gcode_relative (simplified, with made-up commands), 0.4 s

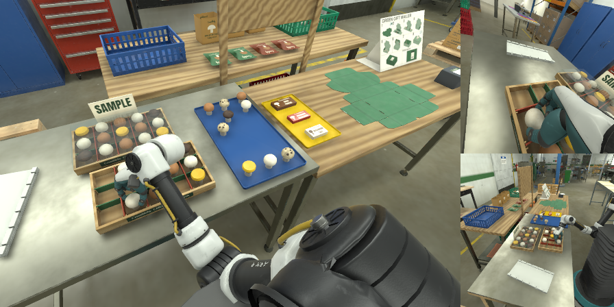R 506 -94 896, -8 24 -97, 87 49 5, 24, tips 15 19 124, 15 73 125, 6 43 67, -9 41 60, -21 41 53. Base. Head -43 46. Camera 62 -57 1471, 49 -47 -73, -68 -73 2

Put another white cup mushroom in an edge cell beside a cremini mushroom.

G91 G1 X0.3 Y-0.3 Z11.5 A0.0 B0.0 C0.0 S36.8
M100 (thumb) 0.1 -14.3 0.1
M100 (index) -0.9 16.1 0.2
M100 (middle) 0.0 0.0 2.1
M100 (ring) 0.0 -0.1 2.1
M100 (little) -0.3 0.0 1.2
